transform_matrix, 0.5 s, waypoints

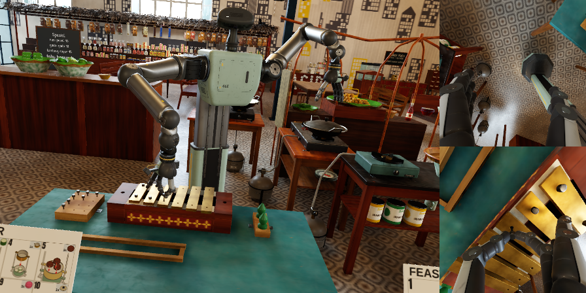R 452 -442 939, -7 -2 -100, -94 -34 8, 5, tips 0 -13 143, 23 84 143, 0 10 145, -23 77 145. L 313 463 1305, 0 0 -100, 0 -100 0, 126, tips 0 76 145, 23 -74 147, 0 -74 147, -23 -74 147. Base. Camera 1542 -759 1517, -85 43 -31, 42 90 9
right matrix: 0.344 -0.936 -0.072 0.452 -0.939 -0.343 -0.023 -0.442 -0.003 0.076 -0.997 0.939; gripper: 0.005; thumb: 0.000 -0.013 0.143; index: 0.023 0.084 0.143; middle: 0.000 0.010 0.145; ring: -0.023 0.077 0.145
left matrix: 1.000 0.000 -0.002 0.313 0.000 -1.000 -0.001 0.463 -0.002 0.001 -1.000 1.305; gripper: 0.126; thumb: 0.000 0.076 0.145; index: 0.023 -0.074 0.147; middle: 0.000 -0.074 0.147; ring: -0.023 -0.074 0.147
base: 0.000 0.000 0.000

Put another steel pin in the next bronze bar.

right matrix: 0.344 -0.936 -0.074 0.451 -0.939 -0.343 -0.024 -0.442 -0.003 0.078 -0.997 0.932; gripper: 0.000; thumb: 0.000 0.012 0.128; index: 0.023 0.090 0.139; middle: 0.000 -0.027 0.118; ring: -0.023 0.078 0.145
left matrix: 1.000 0.000 -0.003 0.314 0.000 -1.000 0.000 0.463 -0.003 0.000 -1.000 1.305
